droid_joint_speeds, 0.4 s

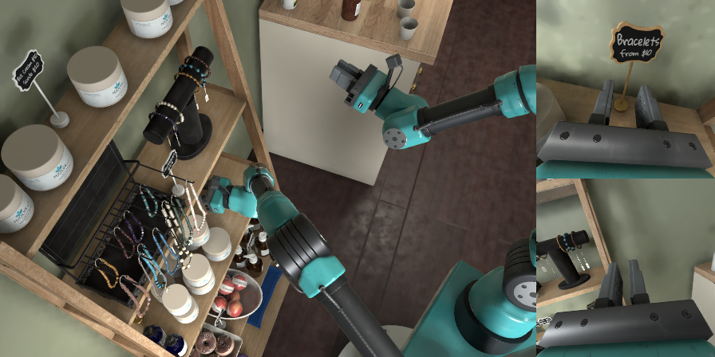R joints -10 12 126 3 -57 -19, 623 -262 471, 98 7 19, 8 -100 -5, 13. L joints -17 76 64 48 -61 133, 867 52 72, 92 37 -13, 37 -93 -1, 32. Camera 279 423 1314, 31 -38 -87, -79 -62 -1

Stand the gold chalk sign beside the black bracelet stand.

[0.00, 0.00, 0.00, 0.00, 0.00, 0.00, 0.86, 0.07, 0.10, -0.32, 0.01, 0.16, -0.14, 0.66]
